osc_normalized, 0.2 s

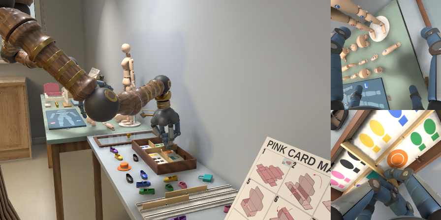R 701 -38 54, 11 1 -99, 99 8 11, 0, tips 0 35 114, 9 -1 177, 0 -8 139, -9 -1 177. L 447 467 180, 52 35 -78, 45 -89 -10, 195, tips 0 110 179, 110 0 179, 0 -110 179, -110 0 179. Base. Camera 278 -1301 500, 30 93 -21, 95 -31 0

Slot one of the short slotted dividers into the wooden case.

[0.000, 0.008, -0.004, -0.003, 0.003, 0.000, 1.00, 0.000, 0.000, 0.000, 0.000, 0.000, 0.000, 0.000, 0.000, 0.000, 0.000, 0.000, 0.000, 0.000, 0.000, 0.000, 0.000, 0.000, 0.000, -1.00, 0.000, 0.000, 0.000, 0.000, 0.000, 0.000, 0.000, 0.000, 0.000, 0.000, 0.000, 0.000, 0.000, 0.000, 0.000]
